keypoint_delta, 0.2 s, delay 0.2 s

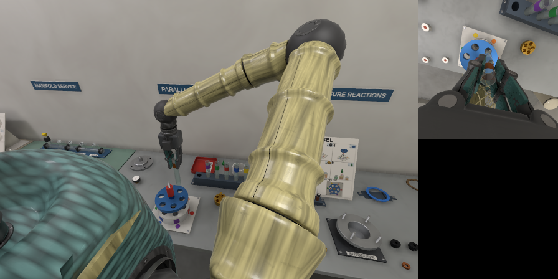R -164 515 643, 1 100 -1, 98 -1 -20, 20. Base. Camera 789, -2 54 84, 100 4 0

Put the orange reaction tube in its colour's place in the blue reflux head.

R501525501511500498490500502 B500500500
